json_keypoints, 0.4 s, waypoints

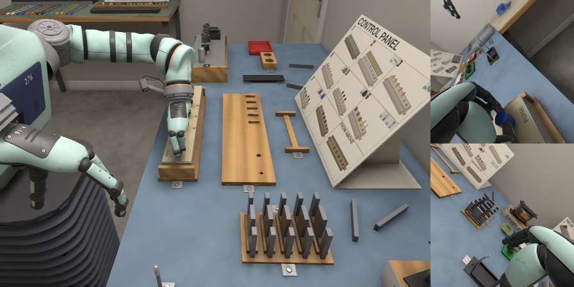R 396 -331 196, 0 0 -100, 100 0 0, 81, tips 13 -10 103, 18 89 104, 3 90 105. L 467 -39 46, -1 -1 -100, -16 99 -1, 7, tips 15 -25 91, 15 -52 92, 6 -38 53. Base. Camera 563 -573 457, -2 81 -59, 100 1 -1
{"right": {"points": [396.2, -331.8, 315.7, 345.3, -331.3, 195.9, 445.9, -331.5, 195.4], "thumb": [12.6, -10.3, 103.3], "index": [17.8, 89.0, 104.3], "middle": [3.4, 89.6, 105.3]}, "left": {"points": [468.6, -37.8, 165.8, 464.8, -25.7, 45.7, 469.2, -52.6, 45.9], "thumb": [15.1, -24.8, 90.6], "index": [14.9, -51.6, 91.9], "middle": [5.7, -37.7, 53.1]}, "base": [0.0, 0.0, 0.000]}

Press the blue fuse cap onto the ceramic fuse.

{"right": {"points": [398.2, -331.5, 315.3, 347.3, -331.2, 195.6, 447.9, -331.3, 195.1]}, "left": {"points": [470.4, -34.4, 167.1, 466.0, -24.3, 46.8, 470.6, -52.9, 47.7], "thumb": [15.4, -23.2, 90.7], "index": [15.0, -53.2, 92.1], "middle": [5.7, -37.8, 53.6]}}
